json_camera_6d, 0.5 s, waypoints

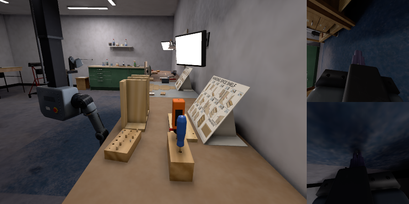R -437 815 1488, 35 93 -12, 71 -18 68, 2. L -785 169 1968, 59 41 70, -15 90 -40, 0. Base. Camera 1227, 2 -96 -28
{"right": {"position": [-0.437, 0.815, 1.488], "rotation": [-0.606, 0.327, 0.725, 0.713, -0.181, 0.678], "gripper": 0.002}, "left": {"position": [-0.785, 0.169, 1.968], "rotation": [0.793, -0.127, -0.596, -0.154, 0.904, -0.398], "gripper": 0.000}, "base": [0.000, 0.000, 0.000]}

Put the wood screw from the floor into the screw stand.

{"right": {"position": [-0.435, 0.702, 1.454], "rotation": [-0.606, 0.327, 0.725, 0.713, -0.181, 0.678], "gripper": 0.000}, "left": {"position": [-0.785, 0.160, 1.966], "rotation": [0.793, -0.127, -0.596, -0.154, 0.904, -0.398], "gripper": 0.000}, "base": [0.000, 0.000, 0.000]}
